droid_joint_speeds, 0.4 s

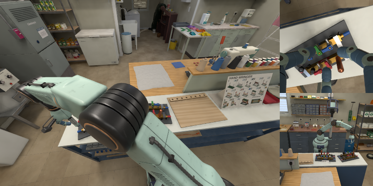R joints -59 41 62 -7 73 14, 322 532 234, 1 0 -100, 68 73 1, 41, tips 0 -29 146, 24 15 147, -24 15 147. Torso joints 285. Base. Head -6 47. Camera 51 201 715, 68 -7 -73, -11 -99 0

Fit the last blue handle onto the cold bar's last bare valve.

[-0.21, -0.26, 0.27, -0.01, 0.01, 0.21, 0.71, 0.000, 0.003, 0.000, 0.000, 0.000, 0.000, 0.001, -0.003, 0.000, 0.000, 0.000, 0.000, 0.000, 0.00, 0.00]
